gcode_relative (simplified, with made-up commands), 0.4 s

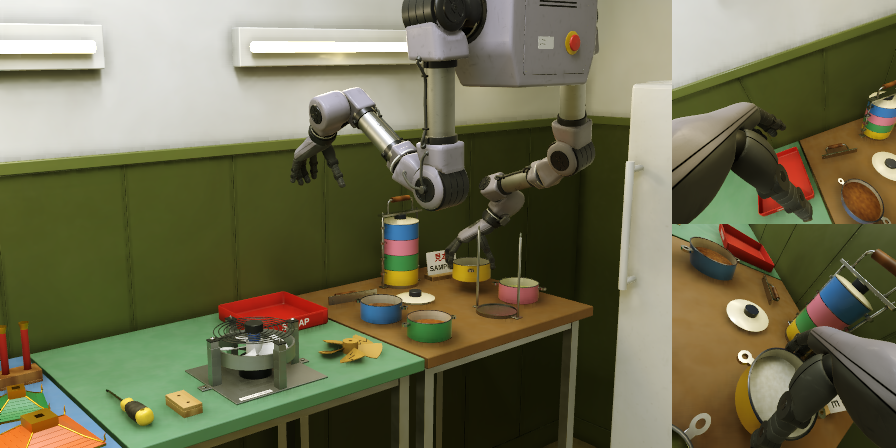R 422 -335 75, 0 0 -100, 75 66 0, 96, tips 19 -17 120, 25 100 122, 5 102 123, -15 96 121, -43 116 93. L 423 195 381, 4 -34 -94, -100 -3 -3, 96, tips 15 12 123, 26 -105 124, 5 -106 125, -16 -106 122, -40 -102 103. Base. Camera -1087 1392 664, 76 -62 -20, -63 -77 -1

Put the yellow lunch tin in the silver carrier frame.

T1 G91 G1 X-1.2 Y0.2 Z91.8 A0.0 B0.0 C0.0 S88.6
